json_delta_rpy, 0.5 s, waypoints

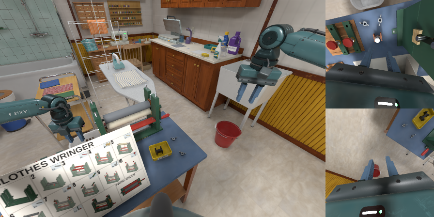R 518 -320 353, 0 1 -100, 27 96 1, 34. L 500 403 139, -1 1 -100, 15 -99 -1, 38. Base. Camera 115 -1 624, 79 -1 -62, -1 -100 0

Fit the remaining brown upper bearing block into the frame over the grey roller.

{"right": {"position": {"x": 0.0, "y": 0.0, "z": -0.1}}, "left": {"position": {"x": 6.8, "y": 10.5, "z": -72.0}, "rotation": {"roll": 0.2, "pitch": -0.4, "yaw": 23.1}, "grip": 0.32}}
